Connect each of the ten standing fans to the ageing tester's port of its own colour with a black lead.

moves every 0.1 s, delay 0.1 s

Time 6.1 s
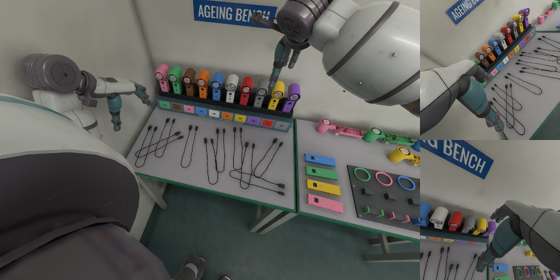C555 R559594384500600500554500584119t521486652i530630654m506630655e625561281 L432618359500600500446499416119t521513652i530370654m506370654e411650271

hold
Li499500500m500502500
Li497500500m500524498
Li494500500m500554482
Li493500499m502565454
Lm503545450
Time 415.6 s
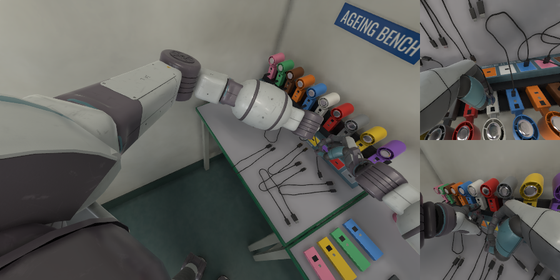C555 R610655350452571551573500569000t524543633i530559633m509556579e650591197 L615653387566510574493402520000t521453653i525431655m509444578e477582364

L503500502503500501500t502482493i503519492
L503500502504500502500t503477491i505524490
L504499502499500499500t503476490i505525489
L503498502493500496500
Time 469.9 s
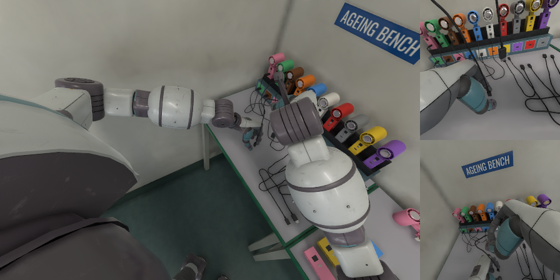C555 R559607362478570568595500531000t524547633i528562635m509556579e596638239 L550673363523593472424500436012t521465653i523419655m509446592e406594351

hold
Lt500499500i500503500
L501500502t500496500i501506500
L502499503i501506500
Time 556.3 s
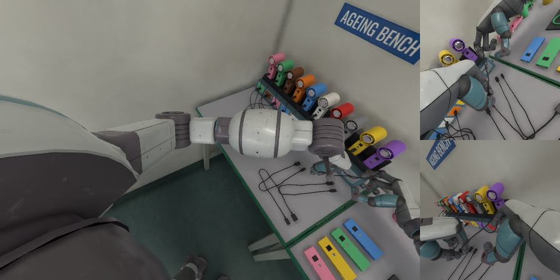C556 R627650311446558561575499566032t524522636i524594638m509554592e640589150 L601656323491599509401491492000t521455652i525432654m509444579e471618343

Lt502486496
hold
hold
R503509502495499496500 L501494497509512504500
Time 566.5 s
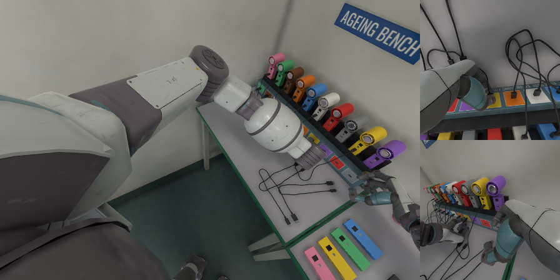C555 R630657312452571552573500568032t524522636i524594638m509554592e643588156 L615675368562520576497404527000t523454652i526433655m509444579e495578361

L509501503502501501500
L509499504494500497500
L509500505498500499500
L508501505506502503500e515496495
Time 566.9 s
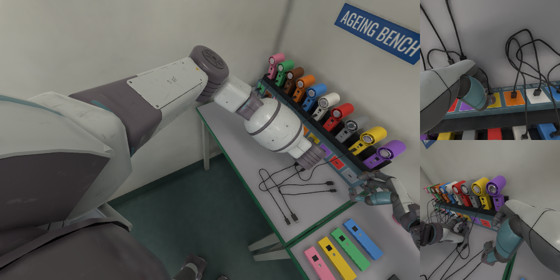C555 R630657312452571552573500568032t524522636i524594638m509554592e643588156 L616675368562519576498403526000t523454652i526433655m509444579e495579361

L509501504502501501500
L509499504493500497500
L509499504494500497500
L508500505501501501500
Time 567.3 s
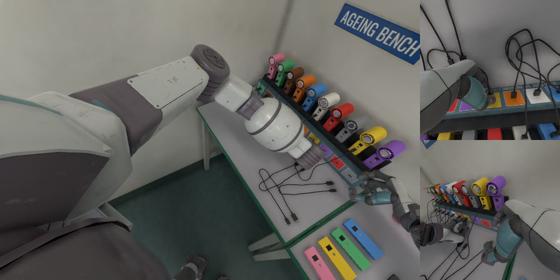C555 R630657312452571552573500568032t524522636i524594638m509554592e643588156 L616675368562520576497404527000t523454652i526433655m509444579e495578361

L509501504504501502500
hold
hold
hold
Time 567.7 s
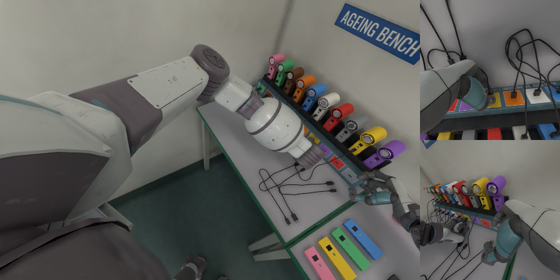C555 R630657312452571552573500568032t524522636i524594638m509554592e643588156 L616675368562518576499403524000t523454652i526433655m509444579e496578360

L508500505504501502500t504464483i507537480
L508500505507502504500t504463482i507538479
L509500505500501500500
L509499504492500496500t504462482
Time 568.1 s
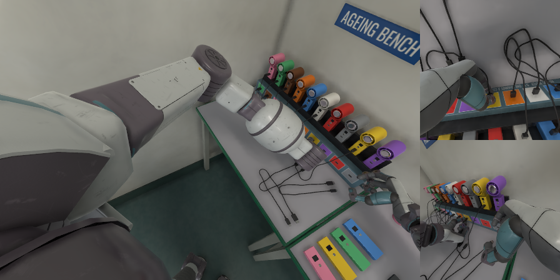C555 R630657312452571552573500568032t524522636i524594638m509554592e643588156 L616675368562516577502402519000t523454652i525432655m509444579e498578360

L509500505497500499500
L509501504506501503500
L510500503502501501500
L510500503494500497500
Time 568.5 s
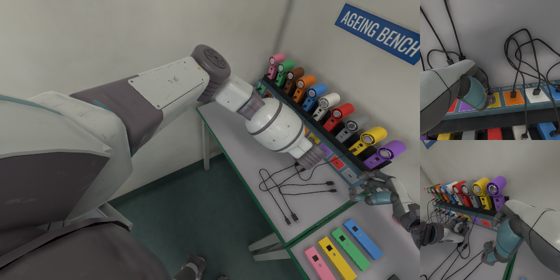C555 R631656312452571552573500568032t524522636i524594638m509554592e644588155 L616675368562517577501402521000t523453652i525432655m509444579e498578360

L509500504498500499500
L507501503506501503500
L507500503502501501500
L507499503494500497500
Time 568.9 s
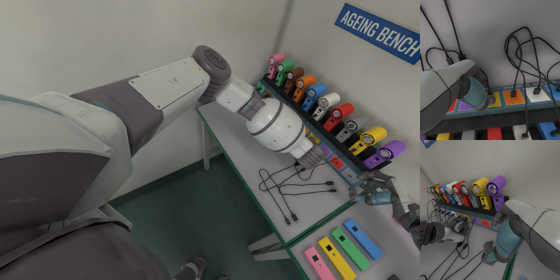C555 R630657312452571552573500568032t524522636i524594638m509554592e643588155 L617675368562516577501402520000t523454652i525432655m509444579e498578359

L507500503498501499500
L506501504506502503500
L507500503502501501500
L507499503494499497500
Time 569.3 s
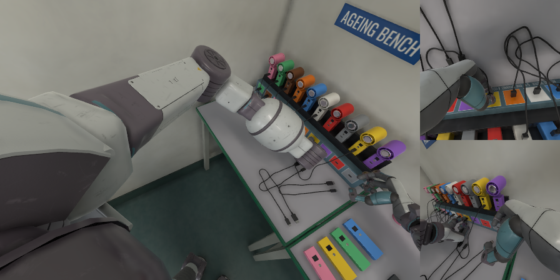C555 R630657312452571552573500568032t524522636i524594638m509554592e643588155 L617675369563516576501402520000t523454652i525432655m509444579e498578359

L507500503498500499500
L507501503506502503500e514497496
L508500503502501501500
L508499502493499496500
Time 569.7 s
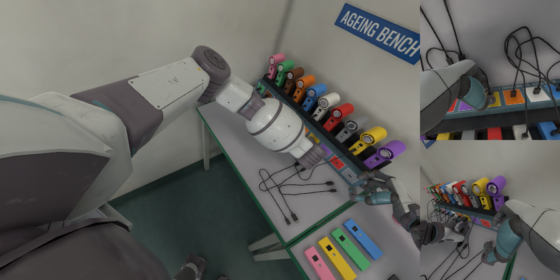C555 R630657312452571552573500568032t524522636i524594638m509554592e643588155 L617675368562516576501402520000t523454652i525433655m509444579e498578359

L507499503494500497500
L507500503501501501500
L507501503504501502500
hold
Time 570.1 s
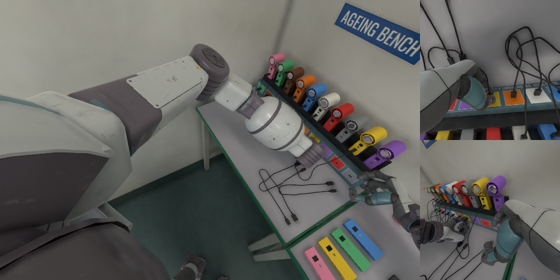C555 R630656312452571552573500568032t524522636i524594638m509554592e643587155 L617675368562518576500403524000t523454652i525432655m509444579e498578360

hold
L507500503
hold
L505500502
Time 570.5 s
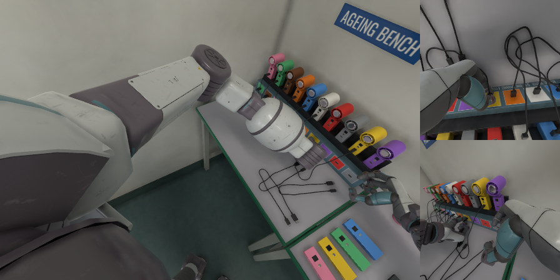C555 R630656312452571552573500568032t524522636i524594638m509554592e643588155 L617675368562518576500403523000t523454652i525432655m509444579e497578360

L503500501499501499500
L501500501
L499500500
L498500499
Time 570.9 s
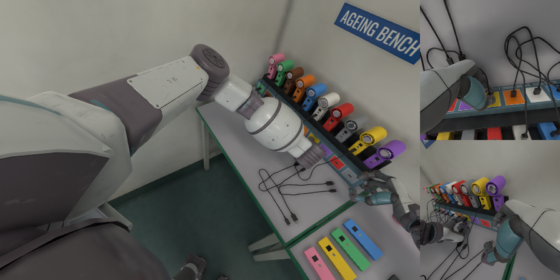C555 R630657312452571552573500568032t524522636i524594638m509554592e643587155 L616675368563518576499403524000t522454652i525432655m509444579e495578360

L498500499
R500500500
L498500498
hold
hold
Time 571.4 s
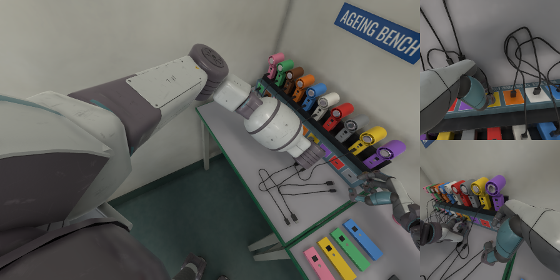C555 R630657312452571552573500568032t524522636i524594638m509554592e642588155 L615675368563518576499403524000t522454652i525432655m509444579e495578360

L499500499t504467486i507534483m500500499
Lt503471488i506531485
L500500500t502479492i504521490m500500502
L500500500t501497498i501502497m500501506
Lt500509501i499489500m500503510
Lt499511501i498488501m500501510
Lt499511501i498488501
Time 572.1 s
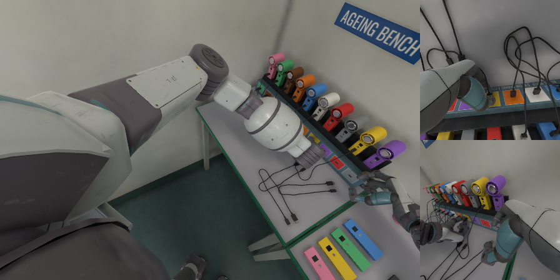C555 R630657312452571552573500568032t524522636i524594638m509554592e643588155 L616675368563518576499403524002t522458653i524426654m509447587e495578360

Lt500504500i499492500m500500503
Li499495500m500500502
Rt500502497i500499497 L499500498
Rt500505497i501495497 L494496490
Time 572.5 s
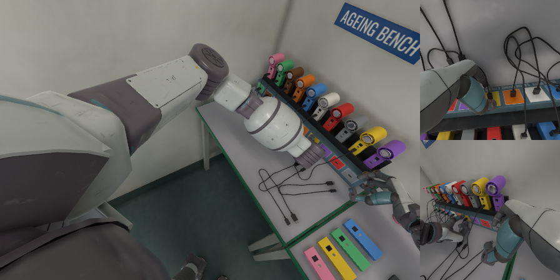C555 R630657312452571552573500568032t524522636i524594638m509554592e643588155 L616674368563518576499403524013t521465653i523418655m509446592e495577360

Rt500508498i501492498 L488490481i500498500
Rt500510499i501490499 L481479474i500500501
Ri501490500 L475469471i500502500e485483511
Ri501495500 L469459473500499500500i500504500
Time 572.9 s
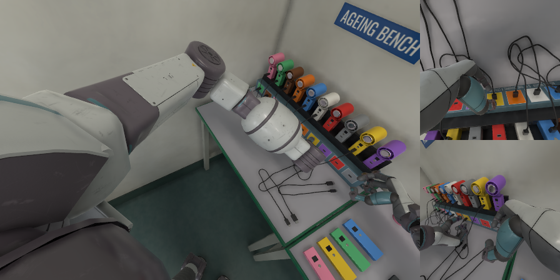C556 R630657312452571552573500568017t524532633i525584635m509554592e642587155 L610669360563518576499403524014t521465653i523415655m509446592e490574363

Rt501505500i501495500 L465452477
Rt501500500i500499499 L460452482497495497500
Rt500498499i500496499m500500499 L457455487493490494500
Rt500498500i500499500m500500501 L456466495487481490500
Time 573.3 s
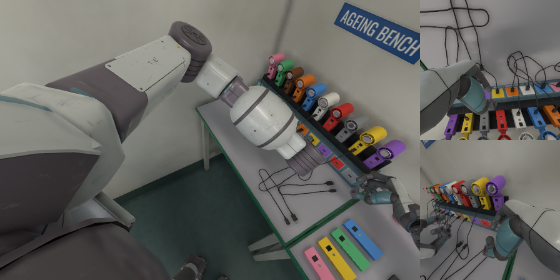C555 R630657312452571552573500568011t525535633i526579635m509554592e642588155 L595650351560519577496404527012t521465653i523419655m509446592e477566369

Rt499503500i500498500 L457475502483475486500e454506506
Rt500504500 L459486507480471484500
Rt500505500i500499500 L462488510480471483500
Rt500501499i500498499m500500499 L464491511480471483500
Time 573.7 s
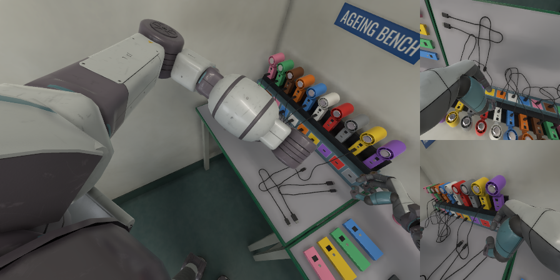C555 R630657312452571552573500568008t524537633i526577635m509554593e643588155 L577641352536531588466416543012t521465653i523419655m509446592e458570371

Rt500504498i501494498m500500496 L464492512480471483500
Rt500501500i500501500m499500500 L465492513480471484500
Rt500502500i500499500m499500500 L465492514480471484500e450507494
Rt500499501i499503501m500500502 L465492514480471483500e449503492
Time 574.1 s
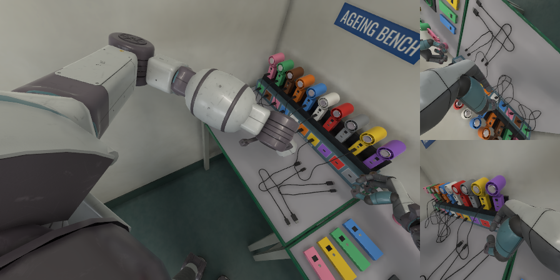C555 R630657312452571552573500568004t524540632i527575634m508554592e643588155 L561638357509551586431441542012t521465653i523419655m509446592e438574369

Ri500502501 L464493515480471483500
L463493515480472484500
L463493516480472484500
L463492516480472483500
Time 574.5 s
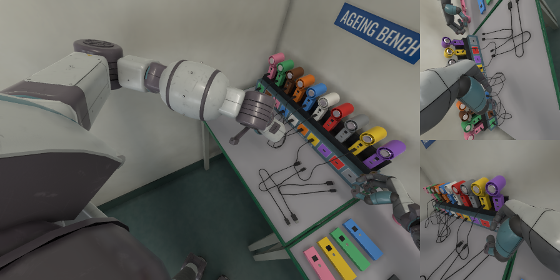C555 R630657312452571552573500568005t524540633i527577635m509554593e643588155 L548637361493571570409466525012t521465653i523419655m509446592e422575365

L462493515480472483500
L461493516480472484500
L461494516480471484500e448483478
L461494516480471484500
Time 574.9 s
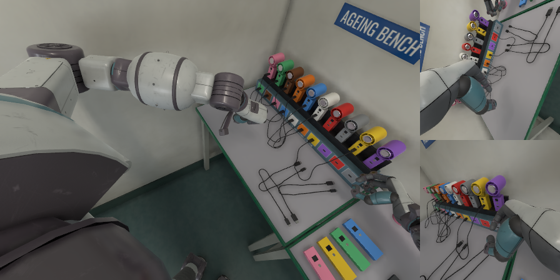C555 R630657312452571552573500568006t524539633i527577635m509554593e643588155 L530634367489591539401494487012t521465653i523419655m509446592e394570355

L460494516479472484500
L460495516479472483500
L459495516480472483500
L459496515480472484500
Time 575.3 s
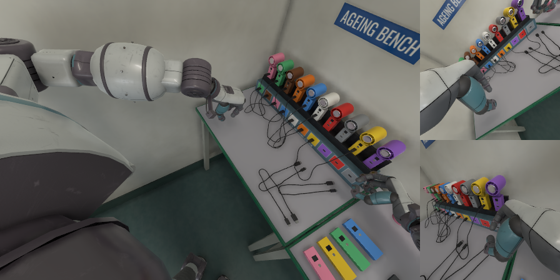C555 R630657312452571552573500568006t524539633i527577635m509554593e643588155 L516632371500599512412506453012t521465653i523419655m509446592e379564346

L461496514481473485500
L467497512483477487500
L473498510487481489500
L480498507491486492500
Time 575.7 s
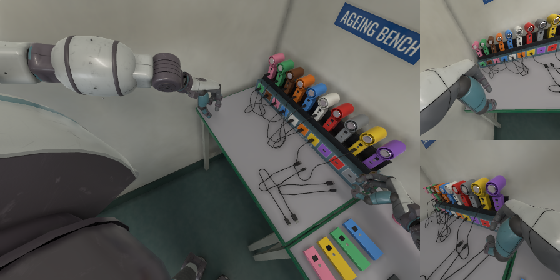C555 R630657312452571552573500568006t524539633i527577635m509554593e643588155 L500630376523597488439505421012t521465653i523419655m509446592e362550333

L487499504494491495500
L494499502496496498500
L498500501
hold
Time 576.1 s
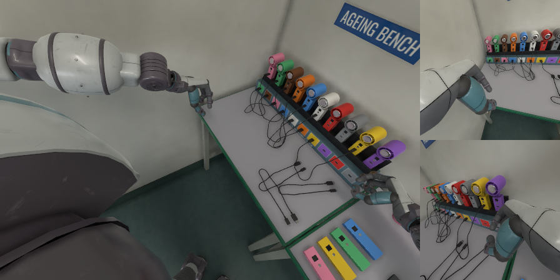C555 R630657312452571552573500568006t524539633i527577635m509554593e643588155 L496630378531594483449502414012t521465653i523419655m509446592e360547330

hold
hold
R499500502500499500500 B500500499
R498500505 B499499497
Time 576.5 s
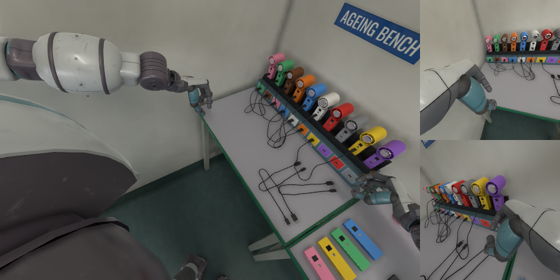C555 R630657312452571552573500568006t524539633i527577635m509554593e643588156 L496630378530594483449502414012t521465653i523419655m509446592e360547331

R496500508500499500500 B498499494
R495500511500498500500 B498498492
R493500514 B497498489
R492500517500497500500 B496498487
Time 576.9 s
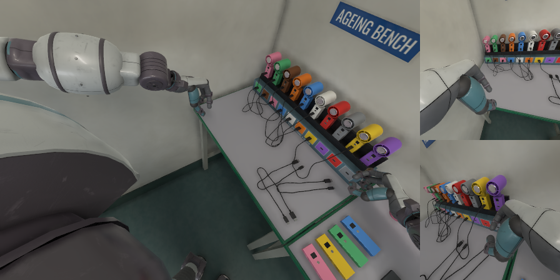C555 R628657316451571551572500570006t524539633i527577635m509554593e643590160 L496630378530594483448502414012t521465653i523419655m509446592e360547331

R490500519500497500500 B496497485
R488498522500497500500 B496497483
R486500524500496500500 B495496482
R486501525500496500500e503509525 B494496480
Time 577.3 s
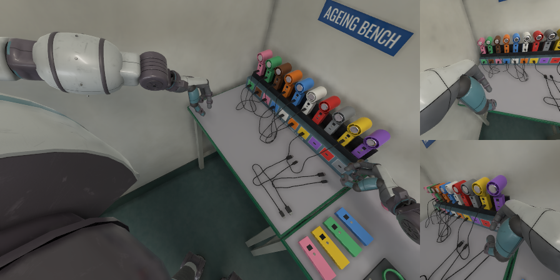C555 R623657325448571548568500573006t524539633i527577635m509554593e644594167 L496630378530594483448501414012t521465653i523419655m509446592e360547330

R485500527500496500500 B494496479
R483500528500496500500 B494496477
R481499529500495500500 B493495476
R480500529500495500500 B493495475
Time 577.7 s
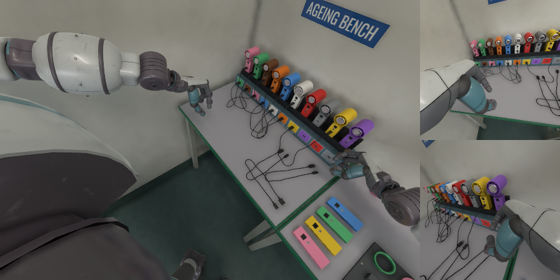C556 R616657336445571544563500578006t524539633i527577635m509554593e644598179 L496630378530594483448501414012t521465653i523419655m509446592e360547330

R480499529500495500500 B493495475
R479500529500495500500 B493495475
R478499530500495500500 B493495475
R477500529500495500500e498507532 B493495475
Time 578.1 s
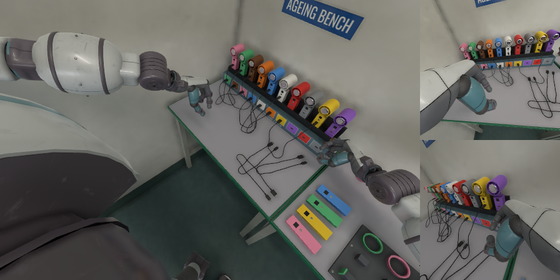C555 R607657348442571540557500582006t524539633i527577635m509554593e643602192 L496630378530594483448501414012t521465653i523419655m509446592e360547330

R477500528501495500500e498505531 B493496475
R478501526500495499500 B494496476
R479500524500496500500 B494496477
R480499524500496500500 B494495478
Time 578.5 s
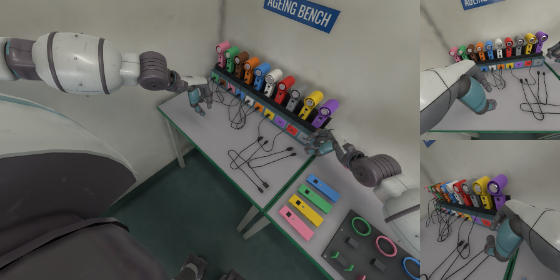C555 R598657358439571536551500586006t524539633i527577635m509554593e642605204 L496630378530594483448501414012t521465653i523419655m509446592e360547330

R480500521500496500500 B494496479
R482499519500496500500 B495496481
R483500517500497500500 B495497483
R485500516500497500500 B496497485
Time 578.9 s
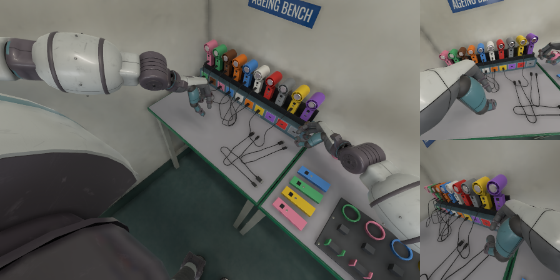C555 R590657366437571533547500588006t524539633i527577635m509554593e639606214 L496630378530594483448501414012t521465653i523419655m509446592e359547330

R487501513500498500500 B497498487
R489500510500498500500 B497498490
R492500508 B498498492
R494499506500499499500 B498498494
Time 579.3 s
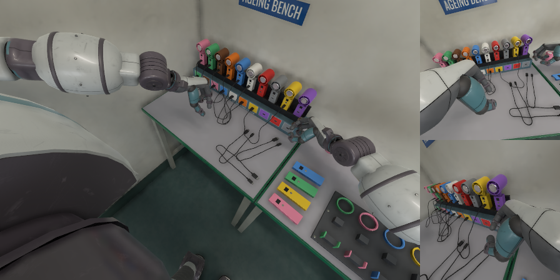C556 R585657370436571531544500590006t524539633i527577635m509554593e638607219 L496630378530594483448501414012t521465653i523419655m509446592e360547330

hold
R499501501500499500500
hold
R500500501
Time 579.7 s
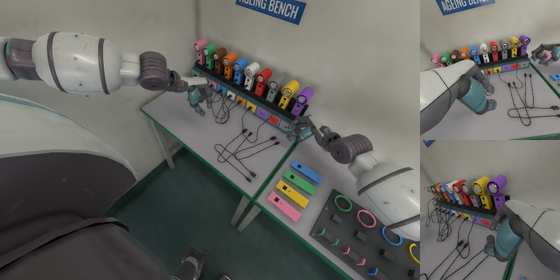C555 R584657371436571530543500590006t524539633i527577635m509554593e638607220 L496630378530594483448502414012t521465653i523419655m509446592e360547330

hold
hold
hold
R494491499500497497500t500497500i499503500
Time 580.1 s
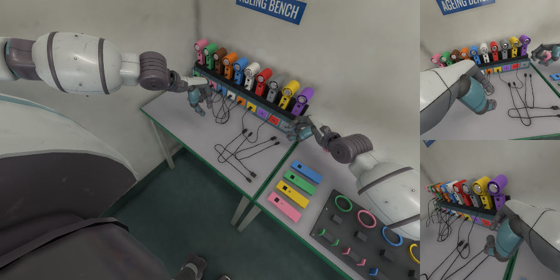C555 R584657371436571530543500590006t524539633i527577635m509554593e638607220 L496630378530594483448502414012t521465653i523419655m509446592e359547330

R486484499500493492500t500496500i499504500
R474482498501488486500
R463489496501483481500
R454495495501478476500
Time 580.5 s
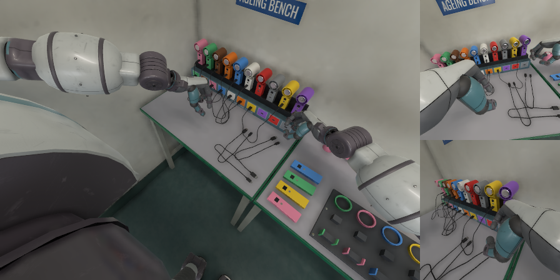C555 R575652370446581522528493596011t524536633i526581635m509554593e639604225 L496630378530594483448501414012t521465653i523419655m509446592e359547330

R450499496501476474500
R447506495501475473500e495485539
R448513494501476473500e492488541
R451523494501477474500
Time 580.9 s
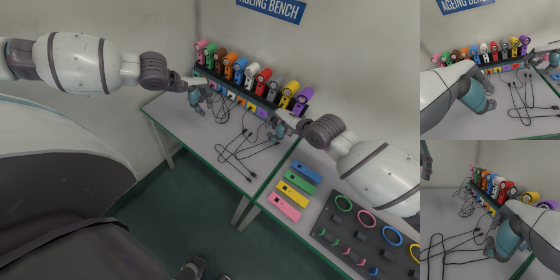C555 R556654367474596511491486599011t524536633i526581635m509554593e637598240 L496630378530594483448502414012t521465653i523419655m509446592e360547330

R457535494500480477500
R470538496500486484500
R483536498500492491500
R494530498500496497500
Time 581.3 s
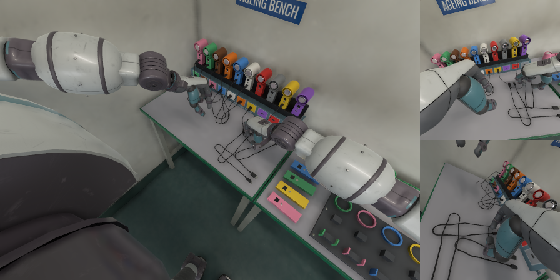C556 R544667365496600508468491594011t524536633i526581635m509554593e631600249 L496630377530594483448501414012t521465653i523419655m509446592e360547330

R498520499
R500509499
R499504499500500500500
hold
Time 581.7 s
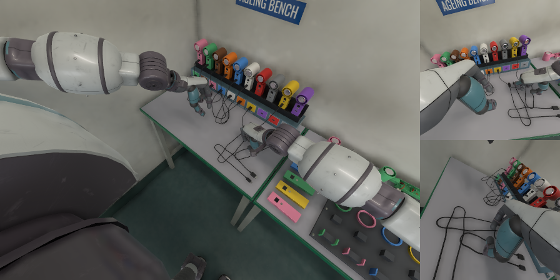C555 R543674365497600508466491593011t524536633i526581635m509554593e628604250 L496629378530594483448502414012t521465653i523419655m509446592e359547330

hold
R499517500e496505500
R498532500e491512499
R497533499e490514498
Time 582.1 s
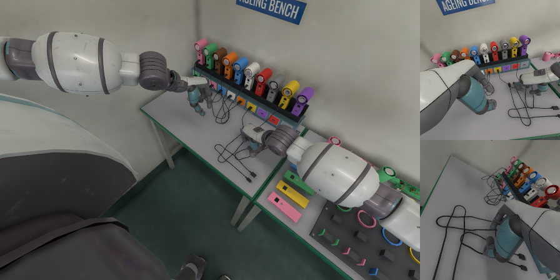C555 R542681365497600508465492593011t524536633i526581635m509554593e626606250 L496630378530594483448501414012t521465653i523419655m509446592e359547330

R499520500e493510498
R500511500e496505499
R500509499e497504499
Rt500501501i500498500e498503499
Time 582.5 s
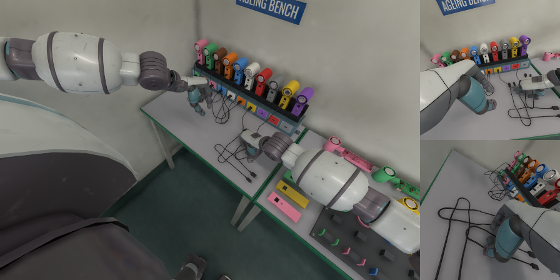C555 R542686365497600508466491593011t524536632i526581635m509554593e625609250 L496630378530594483448502414012t521465653i523419655m509446592e360547331

Rt500504501i500495500
Rt500503502
Ri501495500
R500506501i501495500
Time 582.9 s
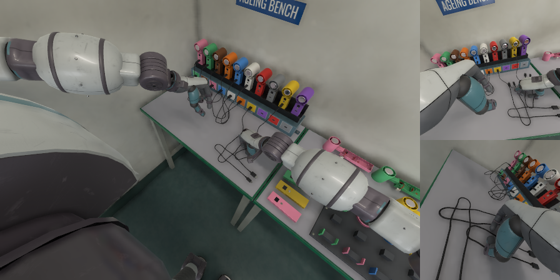C555 R542686365497600508466492594007t523538632i526576635m509554593e625609250 L496630378530594483448501414012t521465653i523419655m509446592e360547331

Ri501495500
Rt501503501i500495500
Rt501503501i500495500
Rt500504501i500496500
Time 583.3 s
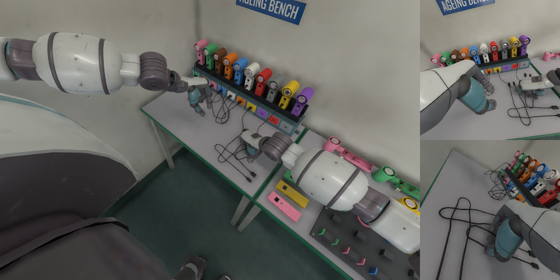C555 R542686365497600508466492594002t524539632i527569635m509554593e625608250 L496630378530594483448502414012t521465653i523419655m509446592e360547331

Ri500496500
Rt500504501i500496500
Rt501504501i501496500
Rt501504501i501496500
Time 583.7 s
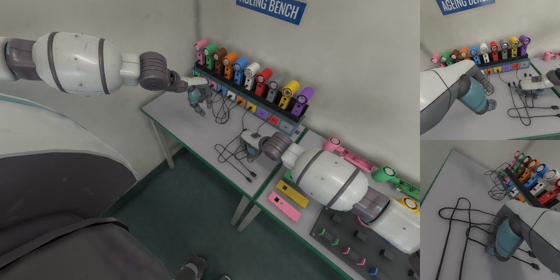C555 R542686365497600508466492594000t523542632i528565635m509554593e625609250 L496630378530594483448502414012t521465653i523419655m509446592e360547331

Rt501504501
Rt500504501i500498500
Rt500504501
Rt500504501
Rt501501500i500498499
Rt501505498i501495497m500500497
Rt502508496i502491495m500499496
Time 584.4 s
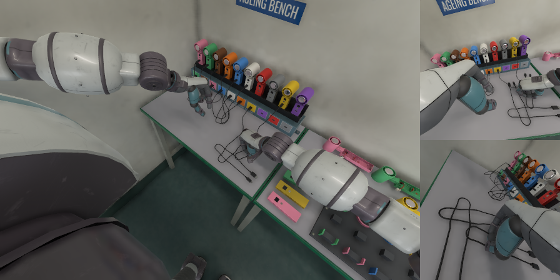C555 R542686365497600508466491593000t524545632i528563634m509554592e625609250 L496630378530594483448502414012t521465653i523419655m509446592e360547331

Rt502509497i502491495m500500496
Rt501509497m500500496
Rm500500496
Rm500500496
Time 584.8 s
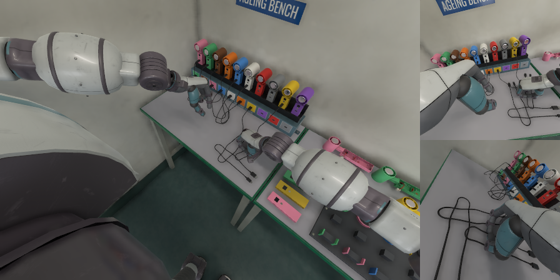C555 R543686365497600508465491593000t525545632i533561634m509554587e625608250 L496630378530594483448502414012t521465653i523419655m509446592e359547331

Rm500500496
R498505499m500500496
R498501499m500500496
R498496499m500501497
